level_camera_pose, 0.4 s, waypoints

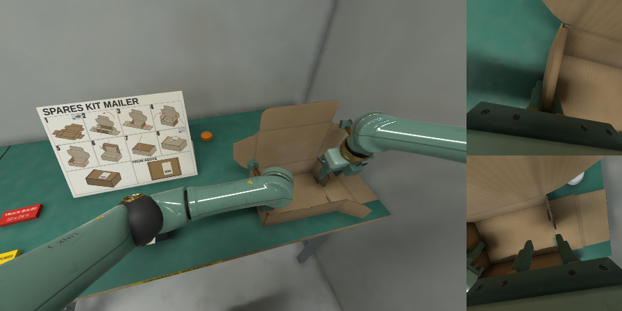R 295 468 361, -4 98 21, 98 0 20, 45. L 77 559 325, -9 92 39, 98 1 22, 9. Base. Head 0 47. Camera 1380, 0 73 68, 100 0 0
R574617340496598521598500520045 L519640331491592539598501522009 B500500500 E500500

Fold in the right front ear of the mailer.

R588617319498600506598501521000 L519641332489591541597501523000
